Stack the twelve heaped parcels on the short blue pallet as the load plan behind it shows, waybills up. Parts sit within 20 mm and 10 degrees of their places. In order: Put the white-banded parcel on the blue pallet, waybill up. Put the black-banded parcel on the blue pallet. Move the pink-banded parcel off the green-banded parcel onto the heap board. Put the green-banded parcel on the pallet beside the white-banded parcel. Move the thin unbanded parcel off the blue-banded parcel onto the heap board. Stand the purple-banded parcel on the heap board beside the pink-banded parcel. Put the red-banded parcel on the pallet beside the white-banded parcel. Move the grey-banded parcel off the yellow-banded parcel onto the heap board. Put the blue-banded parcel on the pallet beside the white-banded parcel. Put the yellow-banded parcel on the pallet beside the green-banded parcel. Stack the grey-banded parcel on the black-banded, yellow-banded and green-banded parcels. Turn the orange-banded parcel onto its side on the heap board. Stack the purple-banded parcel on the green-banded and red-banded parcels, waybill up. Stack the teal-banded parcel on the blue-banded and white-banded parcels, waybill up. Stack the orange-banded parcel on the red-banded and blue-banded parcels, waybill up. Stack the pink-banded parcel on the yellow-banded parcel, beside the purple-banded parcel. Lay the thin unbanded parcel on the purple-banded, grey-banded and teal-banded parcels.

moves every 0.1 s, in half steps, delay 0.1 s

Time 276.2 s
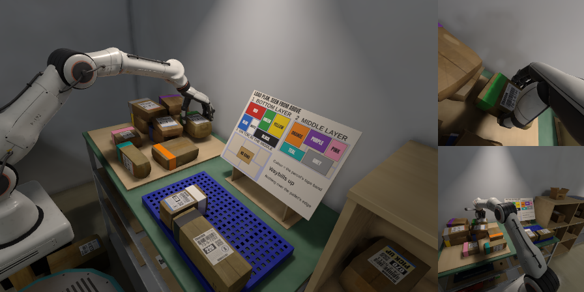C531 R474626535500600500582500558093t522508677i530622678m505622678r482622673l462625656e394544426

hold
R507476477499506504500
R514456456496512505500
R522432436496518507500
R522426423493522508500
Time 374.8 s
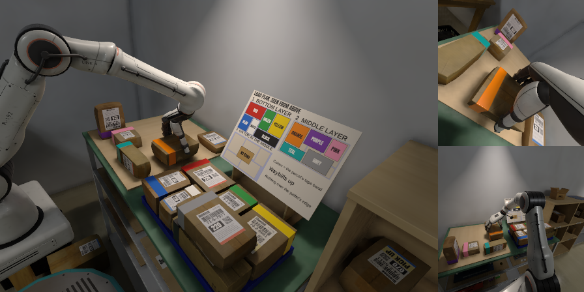C531 R460628477513598512433500574131t522492677i530647677m505644678r482644672l460643648e398526396

hold
hold
R498494508496506505500
R498490514490514512500
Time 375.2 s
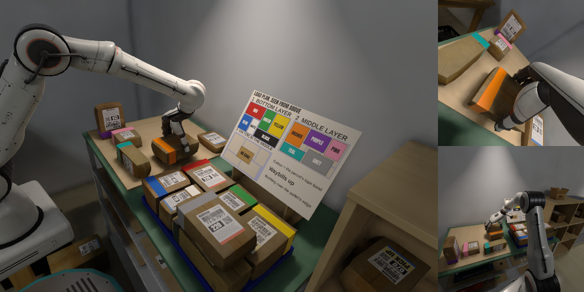C531 R460628477512599511433500575130t522493677i530646677m506644678r482644672l460643648e397526396

R496488520488520519500
R495486523487524521500
R497486524486526523500
R495486523488528524500
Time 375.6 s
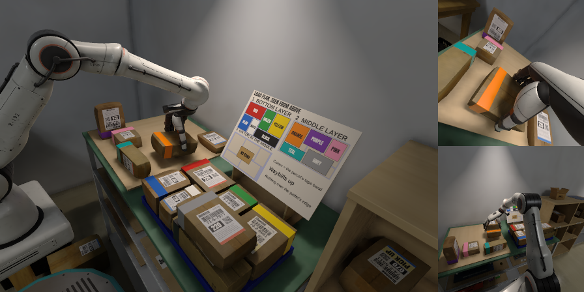C531 R458626482499600500446499584130t522493677i530646677m506644678r482644672l460643648e400529399

R495488523490528524500
R495488522492526525500
R497486522492526527500
R497488522493528527500
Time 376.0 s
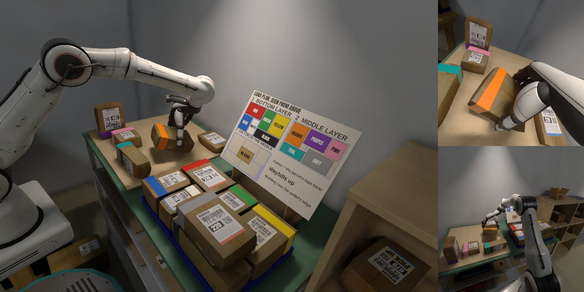C531 R457624486480598494465498594130t521493677i530646677m506644678r482644672l460643648e404534403

R496488520496528526500
R496488518496526526500t499520504r500493501
R496490518498526527500
R496492520500528527500
